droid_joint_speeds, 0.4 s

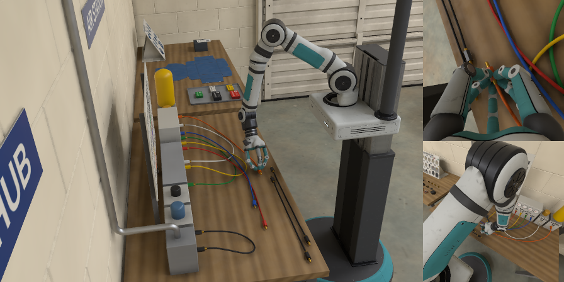R joints 17 50 119 54 42 15, 433 27 27, -8 59 -80, 10 -80 -60, 13, tips 0 -16 143, 13 -5 143, 9 10 143, -9 10 143, -12 -5 143. Torso joints 774. Base. Camera 804 1659 1118, -9 -87 -49, -99 13 -5

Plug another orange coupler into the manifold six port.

[0.02, -0.14, 0.09, 0.00, 0.03, 0.07, 0.90, 0.000, 0.034, -0.027, -0.046, 0.015, -0.046, -0.027, -0.036, -0.046, 0.028, -0.038, -0.045, 0.045, 0.014, -0.048, 0.000, 0.000, 0.000, 0.000]
